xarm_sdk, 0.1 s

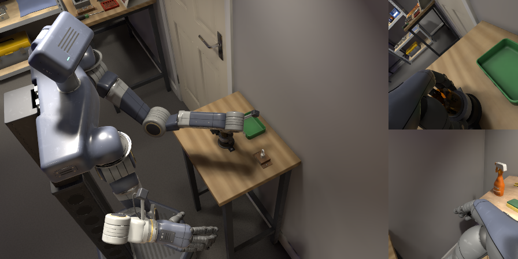R 245 -413 251, 66 33 -68, 56 -81 15, 96, tips 15 -12 123, 21 106 124, 4 106 125, -13 107 122, -28 104 102. L 510 0 49, 0 0 -100, 6 -100 0, 53, tips 16 -12 124, 22 -81 125, 4 -80 125, -12 -73 122, -28 -75 109. Base. Camera 171 -856 1197, 15 63 -76, 93 -35 -10
right.set_servo_cartesian([244.7, -413.4, 250.8, 167.3, -45.8, 43.8])
right.set_gripper_position(850)
right.move_thumb(14.9, -12.0, 123.1)
right.move_index(21.1, 105.6, 124.2)
right.move_middle(3.9, 106.3, 125.3)
right.move_ring(-12.5, 106.7, 121.6)
right.move_little(-28.2, 104.4, 102.2)
left.set_servo_cartesian([510.0, -0.4, 48.5, -179.9, -0.1, 3.6])
left.set_gripper_position(473)
left.move_thumb(16.0, -12.2, 124.4)
left.move_index(21.9, -81.2, 125.3)
left.move_middle(3.7, -80.0, 125.4)
left.move_ring(-12.5, -72.6, 121.8)
left.move_little(-27.8, -74.6, 109.2)
base.move(0.0, 0.0, 0.0)

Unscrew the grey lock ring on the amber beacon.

right.set_servo_cartesian([244.6, -413.4, 250.8, 167.3, -45.8, 43.8])
left.set_servo_cartesian([509.8, 0.0, 48.5, -179.9, -0.1, -3.1])
left.set_gripper_position(520)
left.move_thumb(16.0, -9.3, 124.4)
left.move_index(21.8, -84.7, 125.3)
left.move_middle(3.7, -83.5, 125.4)
left.move_ring(-12.5, -77.3, 121.8)
left.move_little(-27.8, -79.3, 109.2)
base.move(-0.1, 0.1, 0.0)
